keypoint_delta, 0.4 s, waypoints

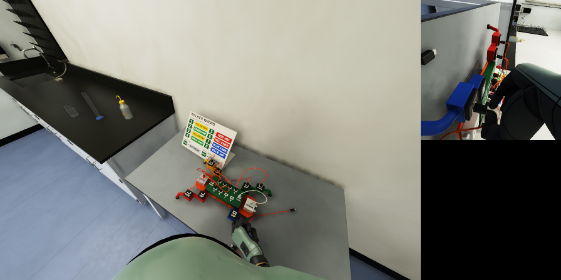R 174 757 206, 42 48 77, -85 -8 52, 0, tips 22 44 128, 24 70 130, 8 53 90, -14 49 79. Base. Head -24 44. Camera 869, 0 69 72, 100 0 0

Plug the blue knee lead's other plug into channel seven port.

R496441487501531477482525493t501491501i498509500m500500499r500500499 B500500500
